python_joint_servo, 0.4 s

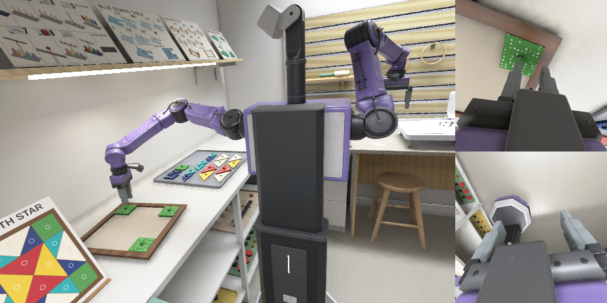R joints 162 -13 -27 98 45 -86 -5, 474 -346 323, 0 0 -100, 0 -100 0, 94. L joints 132 69 -102 81 92 -77 -16, -123 718 60, 0 0 -100, 94 33 0, 32. Torso joints 709. Base. Camera -834 -142 564, 86 41 -32, 40 -91 -11
right.servo_j([2.824, -0.226, -0.469, 1.707, 0.788, -1.494, -0.079])
right.gripper.move(0.094)
left.servo_j([2.305, 1.208, -1.776, 1.410, 1.598, -1.341, -0.278])
left.gripper.move(0.032)
torso.move(0.709)
base.move(0.000, 0.000, 0.000)

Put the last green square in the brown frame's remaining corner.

left.servo_j([2.241, 0.939, -1.559, 1.551, 1.453, -1.227, -0.112])
